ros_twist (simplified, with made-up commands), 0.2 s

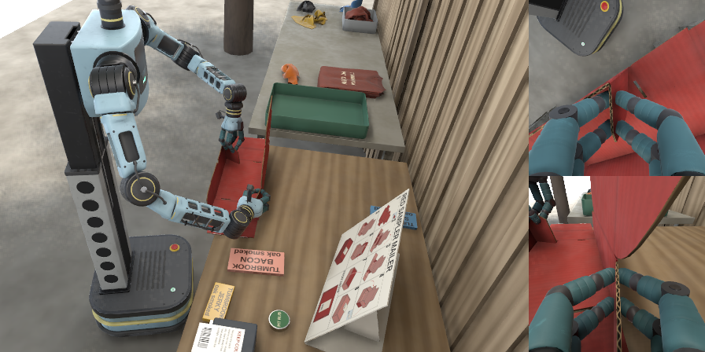R 485 -189 833, 47 85 -25, 88 -47 6, 0, tips 19 -6 127, 19 6 127, -19 5 128, -19 -8 128. L 405 83 853, -7 -21 -97, 77 61 -19, 0, tips 19 4 128, 19 -7 131, -19 -7 131, -19 5 129. Base. Camera 295 -1238 1770, 15 77 -62, 99 -14 6

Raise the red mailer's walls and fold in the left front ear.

right_twist: {linear: {x: 0.000, y: 0.000, z: 0.000}, angular: {x: 0.00, y: 0.00, z: 0.00}}
right_gripper: {position: 0.000}
right_thumb: {thumb_x: 0.000, thumb_y: 0.000, thumb_z: 0.000}
right_index: {index_x: 0.000, index_y: 0.006, index_z: 0.007}
right_middle: {middle_x: 0.000, middle_y: 0.000, middle_z: 0.000}
right_ring: {ring_x: 0.000, ring_y: 0.000, ring_z: 0.000}
left_twist: {linear: {x: -0.033, y: -0.025, z: -0.005}, angular: {x: 0.02, y: 0.21, z: -0.99}}
left_gripper: {position: 0.000}
left_thumb: {thumb_x: 0.000, thumb_y: 0.000, thumb_z: 0.000}
left_index: {index_x: 0.000, index_y: 0.008, index_z: -0.005}
left_middle: {middle_x: 0.000, middle_y: 0.000, middle_z: 0.000}
left_ring: {ring_x: 0.000, ring_y: 0.000, ring_z: 0.000}
cmd_vel: {linear: {x: 0.000, y: 0.000}, angular: {z: 0.00}}
